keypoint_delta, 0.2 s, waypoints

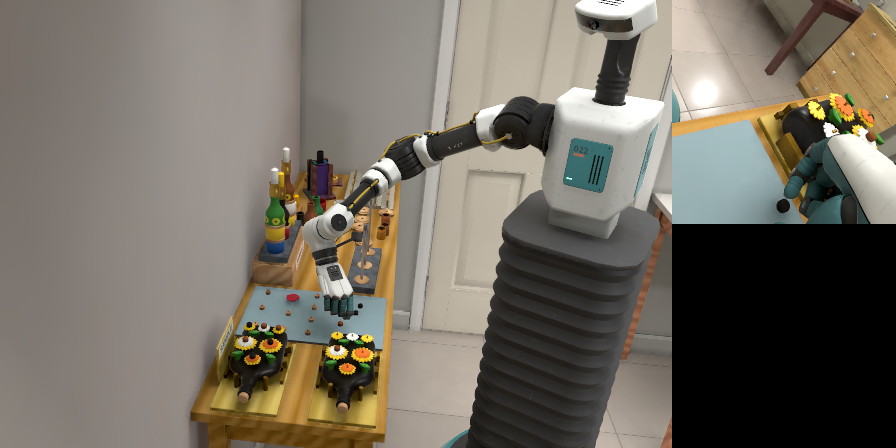R 44 928 1340, 0 100 0, 44 0 -90, 11, tips 17 29 107, 18 66 108, 6 44 74, -10 40 66, -22 39 60. Base. Camera 977, 2 45 89, 100 -4 0

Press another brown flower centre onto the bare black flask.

R501521518503500497499500505t500500500i500500500m500500499r500500500l501500500 B500500500
